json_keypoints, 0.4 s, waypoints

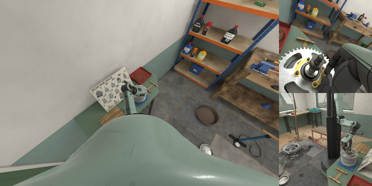R 612 -38 147, 11 1 -99, 29 -96 2, 0, tips 22 42 129, 24 69 131, 8 54 76, -14 52 67. Base. Head -3 58. Camera 99 -4 992, 53 -3 -85, -5 -100 0
{"arm": {"points": [598.2, -39.7, 265.9, 608.8, -28.6, 146.5, 614.7, -48.1, 146.9], "thumb": [22.4, 42.0, 128.7], "index": [24.2, 69.1, 131.3], "middle": [8.3, 53.7, 75.8], "ring": [-13.6, 52.2, 67.4]}, "base": [0.0, 0.0, 0.000], "head": [-0.055, 1.013]}

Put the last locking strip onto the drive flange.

{"arm": {"points": [597.2, -39.4, 264.2, 607.9, -28.4, 144.7, 613.7, -47.5, 145.2], "thumb": [22.6, 49.3, 125.4], "index": [25.4, 62.2, 127.8], "middle": [8.3, 53.2, 76.5], "ring": [-13.6, 52.3, 67.4]}}
